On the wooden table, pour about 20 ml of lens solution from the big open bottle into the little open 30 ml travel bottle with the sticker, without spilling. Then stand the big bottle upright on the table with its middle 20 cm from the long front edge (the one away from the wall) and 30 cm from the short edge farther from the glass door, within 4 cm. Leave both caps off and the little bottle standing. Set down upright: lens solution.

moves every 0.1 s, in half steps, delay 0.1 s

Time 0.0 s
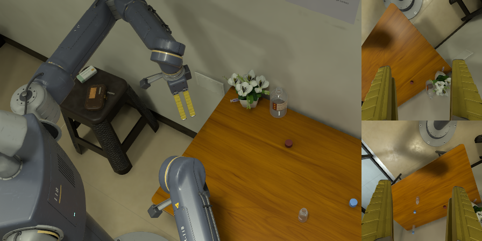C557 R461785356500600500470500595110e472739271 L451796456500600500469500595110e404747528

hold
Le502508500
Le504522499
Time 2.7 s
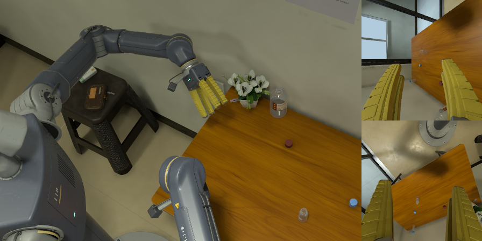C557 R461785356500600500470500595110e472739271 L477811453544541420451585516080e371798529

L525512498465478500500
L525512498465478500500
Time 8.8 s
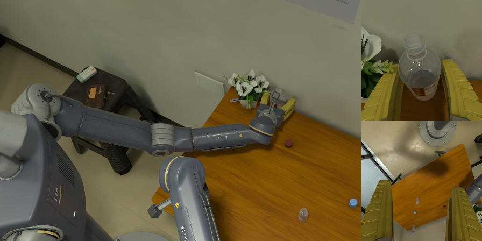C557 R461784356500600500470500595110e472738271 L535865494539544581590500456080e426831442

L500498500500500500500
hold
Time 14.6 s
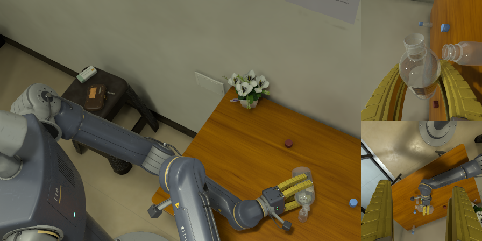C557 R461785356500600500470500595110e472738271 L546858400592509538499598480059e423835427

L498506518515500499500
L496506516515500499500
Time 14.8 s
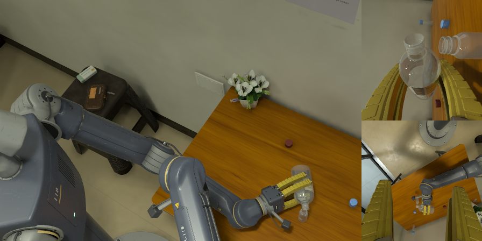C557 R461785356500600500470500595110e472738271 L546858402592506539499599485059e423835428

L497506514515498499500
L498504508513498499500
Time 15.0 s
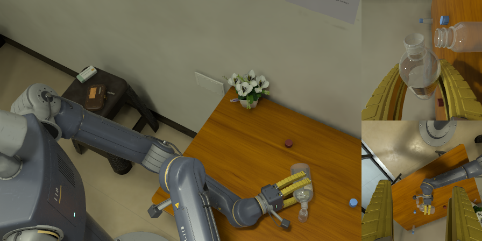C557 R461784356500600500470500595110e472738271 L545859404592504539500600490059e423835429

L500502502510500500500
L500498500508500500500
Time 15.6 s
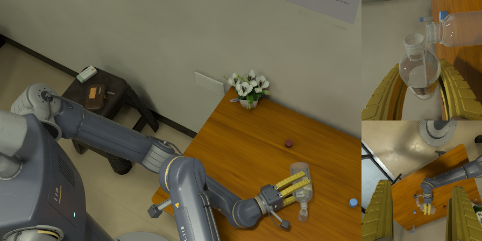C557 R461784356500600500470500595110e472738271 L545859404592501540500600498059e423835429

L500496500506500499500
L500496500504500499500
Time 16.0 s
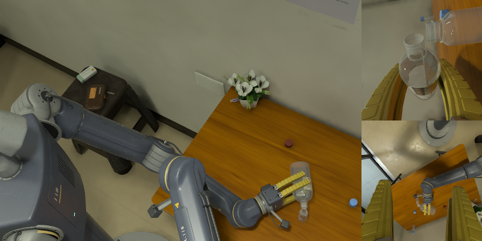C557 R461785356500600500470500595110e472738271 L545858404592499540500600502059e423835429

L500498500502500500500
hold
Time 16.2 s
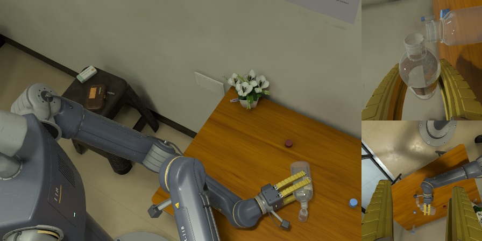C557 R461785356500600500470500595110e472738271 L545858404592498540500600503059e423835429

hold
hold
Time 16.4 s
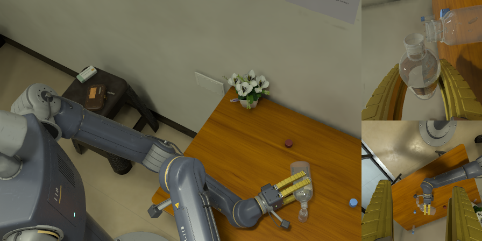C557 R461785356500600500470500595110e472738271 L545858404592498540500600503059e423835429

hold
hold
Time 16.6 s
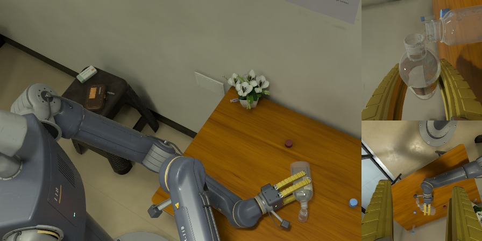C557 R461785356500600500470500595110e472738271 L545858404592498540500600503059e423835429

L500498498502500500500
hold
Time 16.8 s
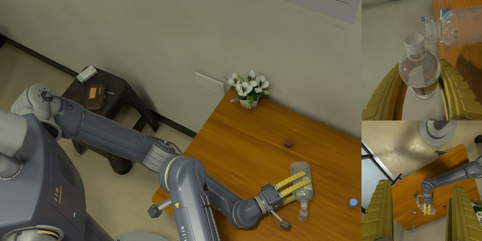C557 R461785356500600500470500595110e472738271 L545858404592498540500600504059e423835429

hold
hold
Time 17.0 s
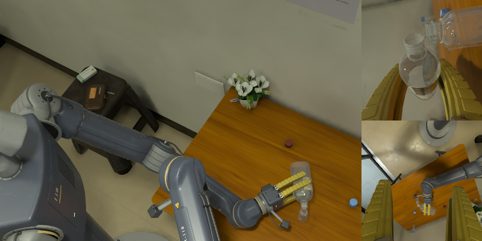C557 R461785356500600500470500595110e472738271 L545858404592498540500600504059e424835428

hold
hold
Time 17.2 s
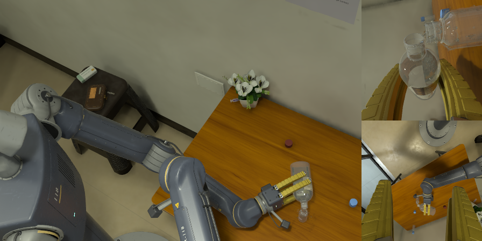C557 R461785356500600500470500595110e472738271 L545858404592498540500600504059e424835428

hold
hold
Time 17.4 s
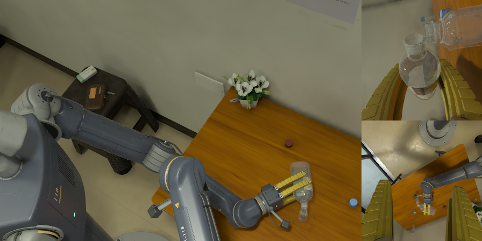C557 R461785356500600500470500595110e472738271 L545858404592498540500600504059e424835428

hold
hold
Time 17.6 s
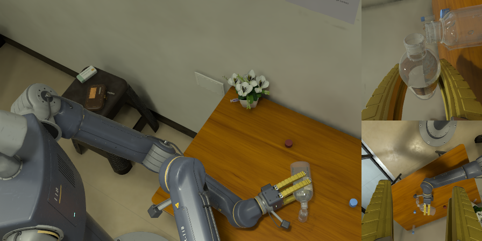C557 R461785356500600500470500595110e472738271 L545858404592498540500600504059e424835428

hold
L500498500502500500500
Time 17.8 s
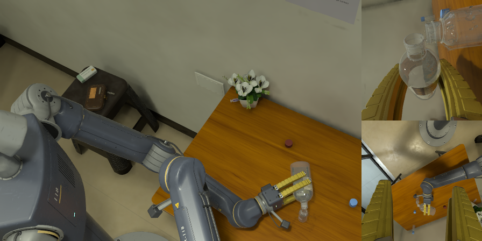C557 R461785356500600500470500595110e472738271 L545858404592498540500600504059e424835428

hold
hold
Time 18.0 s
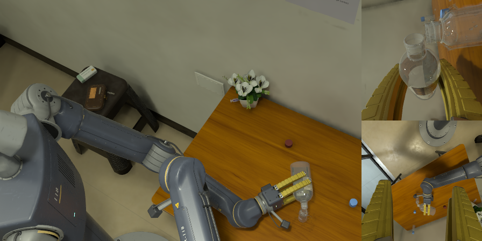C557 R461785356500600500470500595110e472738271 L545857404592498540500600505059e424834429

hold
hold
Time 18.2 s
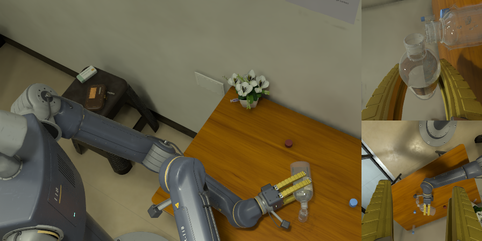C557 R461785356500600500470500595110e472738271 L545857404592498540500600505059e424834429

hold
hold
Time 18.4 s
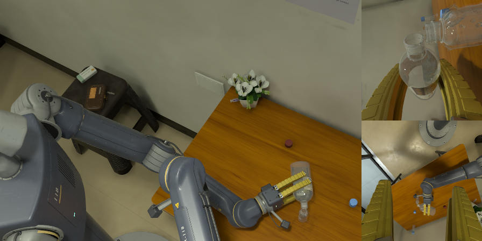C557 R461785356500600500470500595110e472738271 L545857404592498540500600505059e424834429

hold
hold
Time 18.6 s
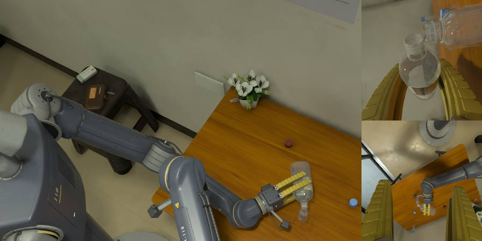C557 R461785356500600500470500595110e472738271 L545857404592498540500600505059e424834429

hold
L498498500502500498500
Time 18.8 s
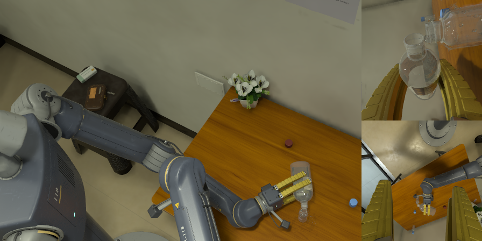C557 R461785356500600500470500595110e472738271 L545857404592498540500600505059e424834429

hold
hold
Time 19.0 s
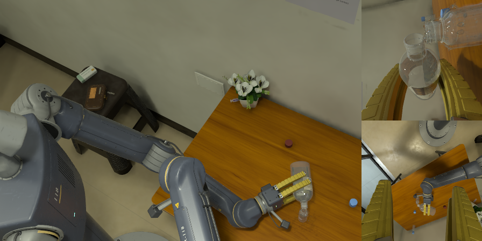C557 R461785356500600500470500595110e472738271 L545857404592497540501600506059e423835429

hold
hold
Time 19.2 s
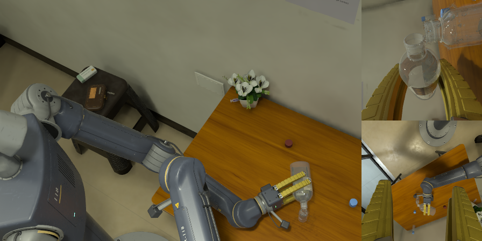C557 R461785356500600500470500595110e472738271 L545857404592497540501600506059e423835429

hold
hold
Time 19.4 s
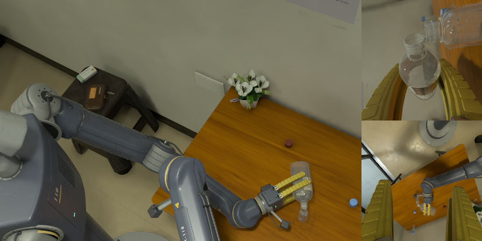C557 R461785356500600500470500595110e472738271 L545857404592497540501600506059e423835429

hold
hold
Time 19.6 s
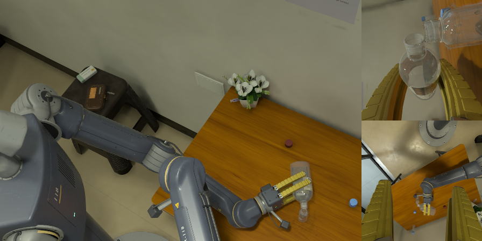C557 R461785356500600500470500595110e472738271 L545857404592497540501600506059e423835429

hold
L500498500502500500500
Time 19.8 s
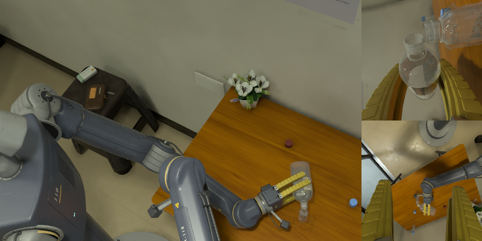C557 R461785356500600500470500595110e472738271 L545857404592497540501600506059e423835429

hold
hold
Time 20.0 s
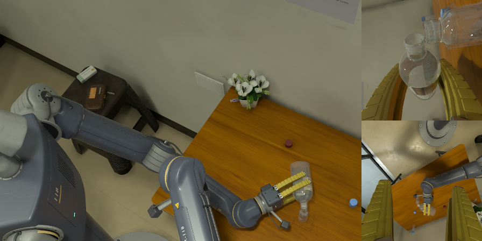C557 R461785356500600500470500595110e472738271 L545857404592497540500600507059e424835429

hold
hold
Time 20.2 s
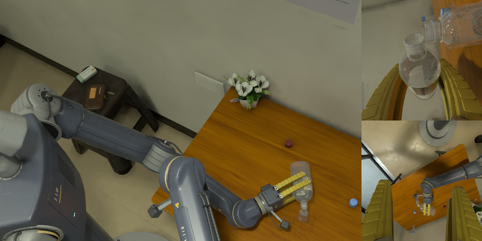C557 R461785356500600500470500595110e472738271 L545857404592497540500600507059e424835429

hold
hold
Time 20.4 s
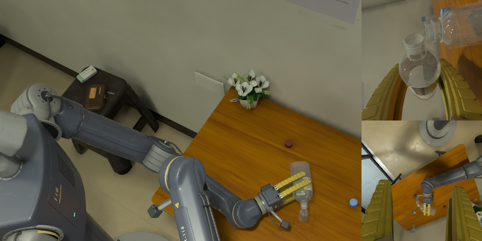C557 R461785356500600500470500595110e472738271 L545857404592497540500600507059e424835429

hold
L500502500498500500500
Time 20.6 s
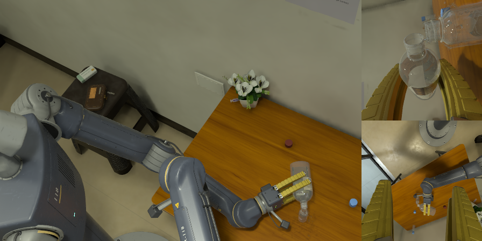C557 R461785356500600500470500595110e472738271 L545857404592497540500600507059e424835429

L500504500492500500500
L500508500485500501500
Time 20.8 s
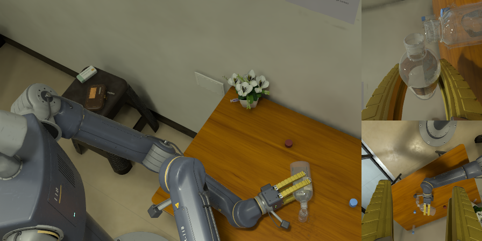C557 R461785356500600500470500595110e472738271 L545858404592498540501600504059e423835429

L500512500483500502500
L500514500481500502500
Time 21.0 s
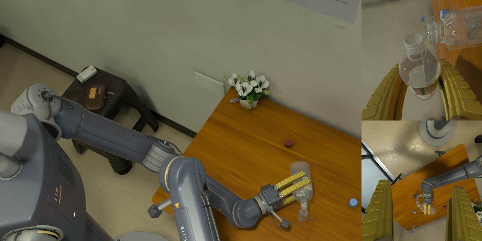C557 R461785356500600500470500595110e472738271 L545859404592501540500600498059e423835428

L500512500482500500500
L500510500482500500500
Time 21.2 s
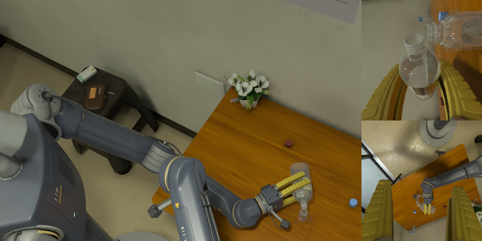C557 R461785356500600500470500595110e472738271 L545860404592504540500600491059e423835428

L500510500484500500500
L500506500489500502500
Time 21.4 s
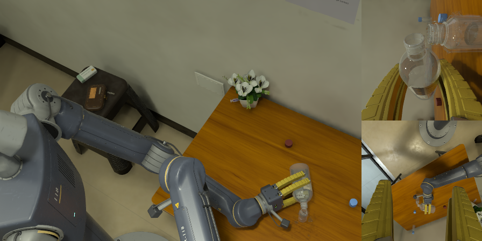C557 R461785356500600500470500595110e472738271 L545861404592507539500599484059e422836428

hold
L500500500
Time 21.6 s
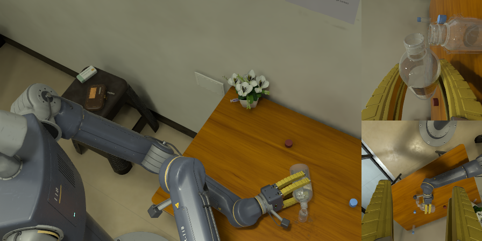C557 R461785356500600500470500595110e472738271 L545861404592507539499599483059e422836428

hold
hold
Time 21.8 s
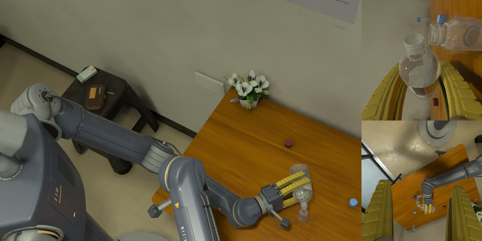C557 R461785356500600500470500595110e472738271 L545862404592507539499599483059e422836428

hold
hold
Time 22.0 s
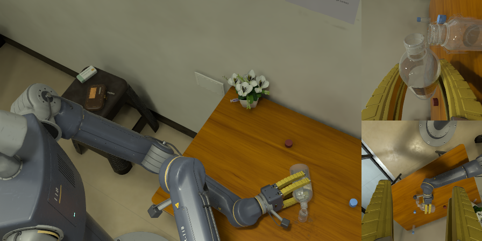C557 R461785356500600500470500595110e472738271 L545862404592507539499599484059e422836428

hold
hold
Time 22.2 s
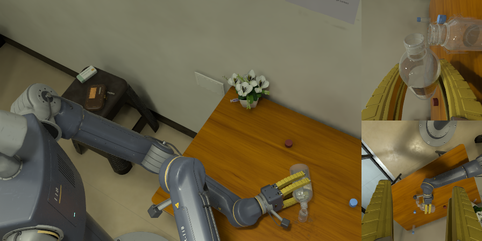C557 R461785356500600500470500595110e472738271 L545862404592507539499599484059e422836428

hold
hold
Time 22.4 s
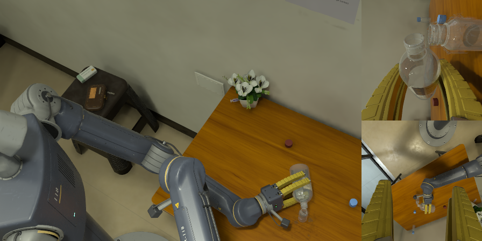C557 R461785356500600500470500595110e472738271 L545862404592507539499599484059e422836428

hold
hold
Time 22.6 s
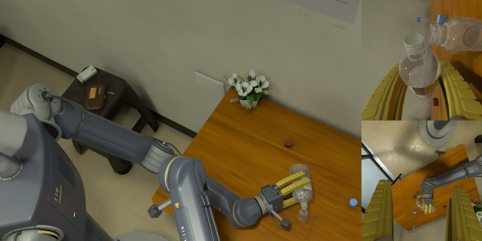C557 R461785356500600500470500595110e472738271 L545862404592507539499599484059e422836428

hold
L500496502494500501500
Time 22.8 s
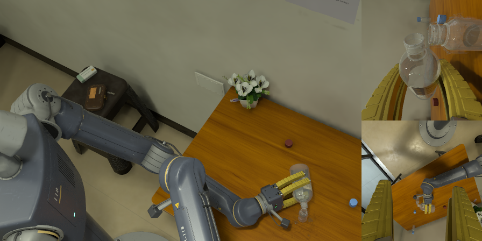C557 R461785356500600500470500595110e472738271 L545862404592507539499599484059e422836428

L499490506488500499500
L494484509477502501500
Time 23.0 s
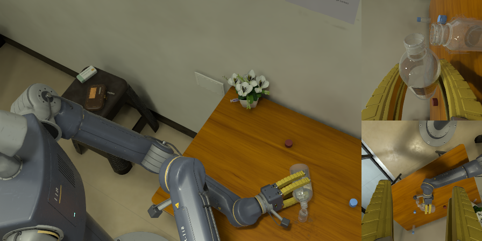C557 R461785356500600500470500595110e472738271 L545860404592510539499597478059e422836429

L488484509471502502500
L480484508467502503500
